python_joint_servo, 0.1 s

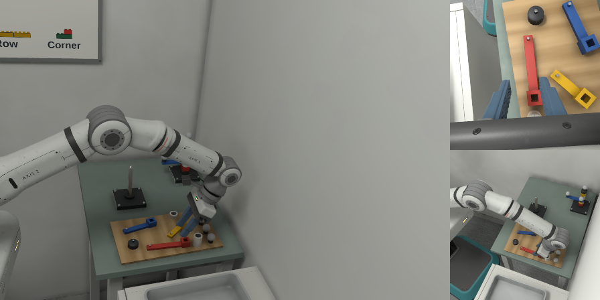R joints -13 58 63 3 88 6, 629 145 89, -49 -6 -87, -11 99 -1, 38. Torso joints 492. Camera 438 -899 968, 23 84 -49, 97 -18 14
arm.servo_j([-0.230, 1.009, 1.107, 0.051, 1.534, 0.103])
arm.gripper.move(0.038)
torso.move(0.492)

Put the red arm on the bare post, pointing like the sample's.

arm.servo_j([-0.242, 1.086, 0.985, 0.057, 1.592, 0.111])
